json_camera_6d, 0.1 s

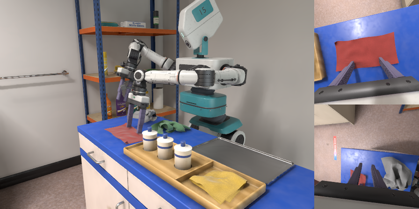R -202 -35 1316, -27 96 4, 78 20 59, 35. L -114 116 1131, -16 98 13, -56 -19 81, 95. Base. Camera 404, -1 -97 -24
{"right": {"position": [-0.202, -0.035, 1.316], "rotation": [-0.560, -0.192, 0.806, 0.782, 0.199, 0.591], "gripper": 0.035}, "left": {"position": [-0.114, 0.116, 1.131], "rotation": [-0.814, -0.057, -0.578, -0.559, -0.193, 0.806], "gripper": 0.095}, "base": [0.000, 0.000, 0.000]}

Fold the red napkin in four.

{"right": {"position": [-0.202, -0.035, 1.316], "rotation": [-0.560, -0.192, 0.806, 0.782, 0.199, 0.591], "gripper": 0.035}, "left": {"position": [-0.115, 0.118, 1.132], "rotation": [-0.814, -0.058, -0.578, -0.559, -0.193, 0.806], "gripper": 0.095}, "base": [0.000, 0.000, 0.000]}
